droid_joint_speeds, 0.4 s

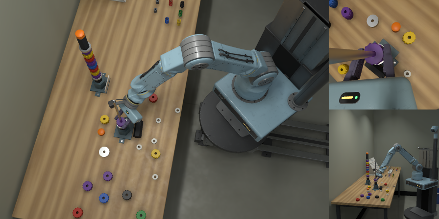R joints 19 42 -10 111 -48 -37 -133, 631 -209 835, 74 4 -67, 5 -100 -1, 39. Torso joints 444. Base. Camera 760 268 2211, -21 -27 -94, -80 60 1

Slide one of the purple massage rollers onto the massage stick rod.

[0.01, 0.00, 0.00, 0.00, -0.03, 0.00, 0.02, 0.30, 0.000, 0.000, 0.000, 0.000]
